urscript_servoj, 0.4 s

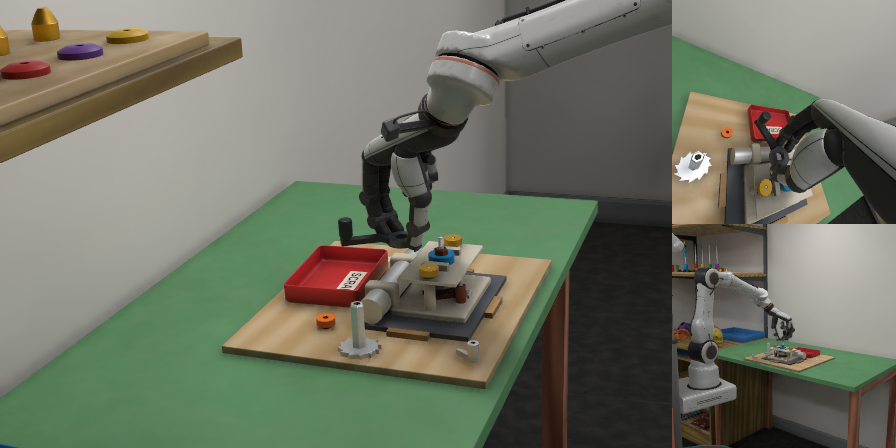R joints -13 1 110 -50 51 44, 623 48 139, 1 -6 -100, 91 -41 4, 33, tips 21 38 176, 34 92 178, 9 93 178, -14 59 81, -31 59 73. Torso joints 324. Base. Camera -66 1254 659, 52 -78 -34, -84 -53 -6
servoj([-0.2255, 0.0131, 1.9277, -0.8772, 0.8821, 0.7722])
rq_move(194)
set_thumb([0.021, 0.038, 0.176])
set_index([0.034, 0.092, 0.178])
set_middle([0.009, 0.093, 0.178])
set_ring([-0.014, 0.059, 0.081])
set_little([-0.031, 0.059, 0.073])
set_torso([0.324])
set_base([0.000, 0.000, 0.0000])

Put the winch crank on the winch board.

servoj([-0.3317, 0.2438, 1.7437, -0.9583, 0.9194, 0.9207])
rq_move(222)
set_thumb([0.022, 0.052, 0.173])
set_index([0.033, 0.085, 0.177])
set_middle([0.009, 0.085, 0.176])
set_ring([-0.014, 0.062, 0.079])
set_little([-0.031, 0.060, 0.073])
